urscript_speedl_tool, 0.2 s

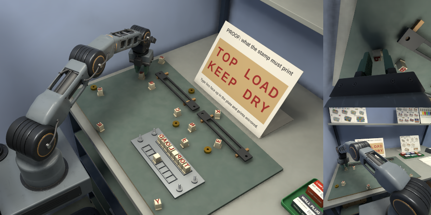R -90 1011 1324, 2 100 9, 95 1 -32, 30. Base. Camera 1070, 0 69 73, 100 0 0

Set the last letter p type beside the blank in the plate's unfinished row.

speedl(in_tool([-0.008, 0.001, 0.061, 0.00, 0.00, 0.00]), a=5)
rq_move(174)
set_base([0.000, 0.000, 0.00])
